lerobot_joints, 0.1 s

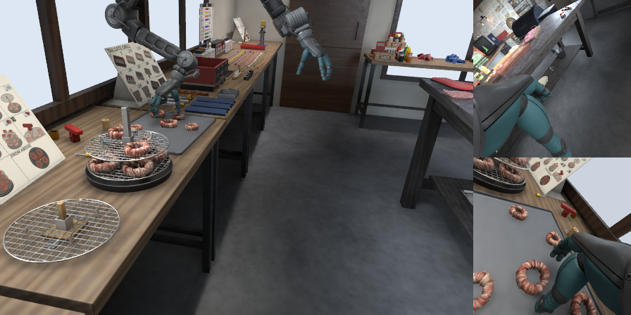R joints -46 14 -13 117 -29 -92 129, 120 -321 920, 0 1 -100, -27 -96 -1, 84, tips 15 -3 125, 24 96 126, 6 96 125, -10 40 66. L joints 33 18 -53 94 8 -78 53, 562 45 1103, 0 0 -100, -100 0 0, 96, tips 15 12 123, 21 -106 124, 4 -106 125, -13 -107 122. Torso joints 638. Base. Camera 1245 -1207 1368, -58 70 -42, 75 66 5
{"right_j1.pos": -46.0, "right_j2.pos": 14.0, "right_j3.pos": -12.7, "right_j4.pos": 116.7, "right_j5.pos": -28.9, "right_j6.pos": -91.5, "right_j7.pos": 129.2, "right_grip.pos": 87, "right_thumb_x.pos": 14.7, "right_thumb_y.pos": -2.9, "right_thumb_z.pos": 124.5, "right_index_x.pos": 23.9, "right_index_y.pos": 96.1, "right_index_z.pos": 125.6, "right_middle_x.pos": 6.5, "right_middle_y.pos": 95.8, "right_middle_z.pos": 125.4, "right_ring_x.pos": -9.9, "right_ring_y.pos": 39.9, "right_ring_z.pos": 65.6, "left_j1.pos": 33.4, "left_j2.pos": 18.1, "left_j3.pos": -53.0, "left_j4.pos": 94.2, "left_j5.pos": 8.0, "left_j6.pos": -77.6, "left_j7.pos": 53.0, "left_grip.pos": 100, "left_thumb_x.pos": 15.0, "left_thumb_y.pos": 12.0, "left_thumb_z.pos": 123.1, "left_index_x.pos": 21.1, "left_index_y.pos": -105.6, "left_index_z.pos": 124.2, "left_middle_x.pos": 4.0, "left_middle_y.pos": -106.2, "left_middle_z.pos": 125.3, "left_ring_x.pos": -12.6, "left_ring_y.pos": -106.9, "left_ring_z.pos": 121.5, "t1.pos": 638.2, "forward.pos": 0.0, "left.pos": 0.0, "turn_left.pos": 0.0}

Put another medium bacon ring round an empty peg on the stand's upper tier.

{"right_j1.pos": -43.4, "right_j2.pos": 13.7, "right_j3.pos": -12.2, "right_j4.pos": 113.4, "right_j5.pos": -28.1, "right_j6.pos": -90.5, "right_j7.pos": 128.6, "right_grip.pos": 87, "right_thumb_x.pos": 14.8, "right_thumb_y.pos": -2.8, "right_thumb_z.pos": 124.6, "right_index_x.pos": 23.9, "right_index_y.pos": 96.3, "right_index_z.pos": 125.6, "right_middle_x.pos": 6.4, "right_middle_y.pos": 96.0, "right_middle_z.pos": 125.4, "right_ring_x.pos": -9.5, "right_ring_y.pos": 40.0, "right_ring_z.pos": 64.9, "left_j1.pos": 33.4, "left_j2.pos": 18.1, "left_j3.pos": -53.0, "left_j4.pos": 94.2, "left_j5.pos": 8.0, "left_j6.pos": -77.6, "left_j7.pos": 53.0, "left_grip.pos": 100, "left_thumb_x.pos": 15.0, "left_thumb_y.pos": 12.0, "left_thumb_z.pos": 123.1, "left_index_x.pos": 21.1, "left_index_y.pos": -105.6, "left_index_z.pos": 124.2, "left_middle_x.pos": 4.0, "left_middle_y.pos": -106.2, "left_middle_z.pos": 125.3, "left_ring_x.pos": -12.6, "left_ring_y.pos": -106.9, "left_ring_z.pos": 121.5, "t1.pos": 638.2, "forward.pos": 0.1, "left.pos": -0.2, "turn_left.pos": 0.0}
